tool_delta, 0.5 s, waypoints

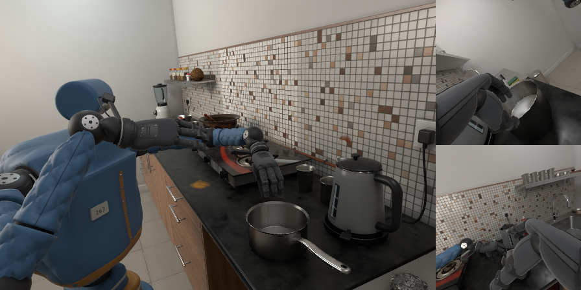R -103 174 674, 35 56 75, 94 -21 -28, 96, tips 17 -13 122, 29 106 124, 6 107 125, -18 107 121. L 120 395 800, 6 92 -38, -17 39 91, 43, tips 16 -17 124, 26 -77 125, 6 -77 125, -15 -77 121. Camera 525, -2 28 96, 100 8 0

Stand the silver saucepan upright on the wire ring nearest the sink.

R500500500500500500500 L499528569500499500499t500500500i500500500m500500500r500501500
